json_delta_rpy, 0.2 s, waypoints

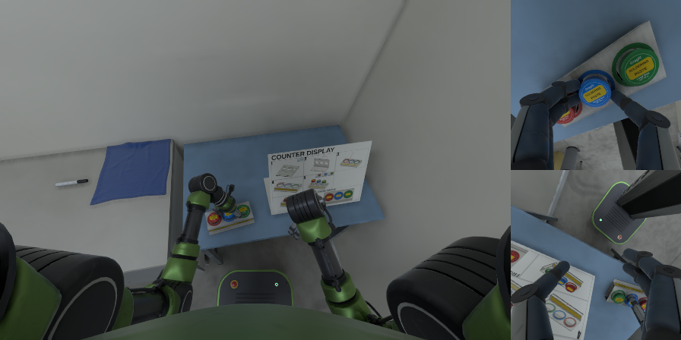R 308 -168 188, -13 2 -99, -69 71 11, 78, tips 0 -48 146, 12 47 147, -12 47 147. L 394 116 49, 0 0 -100, -37 -93 0, 42, tips 0 30 145, 12 -31 147, -12 -28 147. Base. Camera 100 0 910, 51 0 -86, 0 -100 0

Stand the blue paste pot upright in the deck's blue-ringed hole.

{"right": {"position": {"x": 0.0, "y": 0.1, "z": 0.1}, "thumb": {"thumb_x": 0.0, "thumb_y": 0.0, "thumb_z": -0.1}, "index": {"index_x": 0.0, "index_y": -0.3, "index_z": 0.0}, "middle": {"middle_x": 0.0, "middle_y": 0.3, "middle_z": 0.0}}, "left": {"position": {"x": 0.0, "y": -0.1, "z": 8.4}, "grip": 0.39, "thumb": {"thumb_x": 0.0, "thumb_y": 3.3, "thumb_z": 0.0}, "index": {"index_x": 0.0, "index_y": -3.4, "index_z": 0.0}, "middle": {"middle_x": 0.0, "middle_y": -3.3, "middle_z": 0.0}}}
